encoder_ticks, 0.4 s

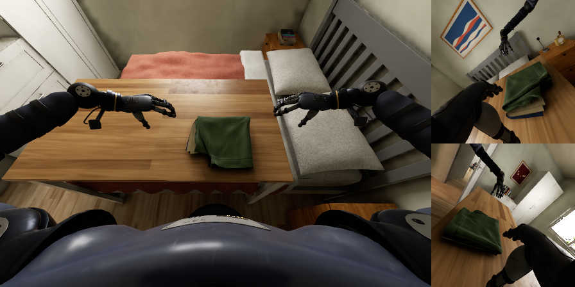R joints 43 73 -50 97 130 -59 -72, 483 -286 192, 9 33 -94, 25 91 34, 96, tips 15 -12 123, 21 101 126, 4 107 125, -13 107 122, -28 104 102. L joints 57 72 -68 107 127 -46 -64, 473 217 192, 10 -32 -94, -25 91 -34, 96, tips 15 12 123, 21 -106 124, 4 -106 125, -13 -107 122, -27 -101 104. Torso joints 738. Base. Head 0 60. Camera 117 0 632, 50 0 -87, 0 -100 0
2539,2876,1480,3153,3525,1382,1230,96,15,-12,123,21,101,126,4,107,125,-13,107,122,-28,104,102,2696,2864,1275,3261,3490,1520,1320,96,15,12,123,21,-106,124,4,-106,125,-13,-107,122,-27,-101,104,738,0,0,2048,2049,2732

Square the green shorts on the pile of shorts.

done
